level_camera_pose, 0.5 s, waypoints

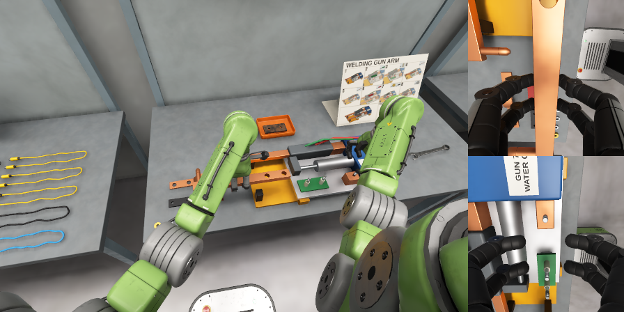R 437 659 431, 0 100 0, 16 0 -99, 44, tips 19 -30 130, 18 30 131, -18 30 130, -18 -30 130. L 11 652 364, -1 100 0, 16 0 -99, 23, tips 19 20 146, 18 -20 146, -18 -19 146, -18 20 146. Base. Head -9 54. Camera 818, 0 81 58, 100 0 0
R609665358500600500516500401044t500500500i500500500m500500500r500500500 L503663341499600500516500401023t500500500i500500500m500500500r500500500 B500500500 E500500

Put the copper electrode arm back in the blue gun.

R609665357500600500516500401044i500499500 L545666347500600500516500401008t500473486i500539477m500538478r500462478
